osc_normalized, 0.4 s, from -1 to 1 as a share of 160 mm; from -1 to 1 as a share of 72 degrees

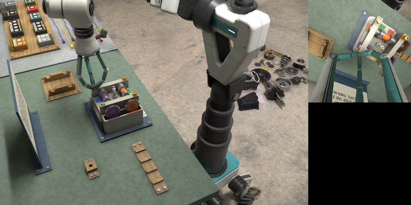R 480 -208 132, 0 0 -100, 20 98 0, 8, tips 0 -10 199, 9 5 199, -10 5 199. Camera 760 571 777, -42 -60 -68, -82 57 0

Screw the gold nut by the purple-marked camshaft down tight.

[-0.005, -0.003, -0.001, 0.000, 0.000, -0.116, 1.00, 0.000, -0.034, 0.020, 0.046, 0.028, 0.031, -0.049, 0.026, 0.031]
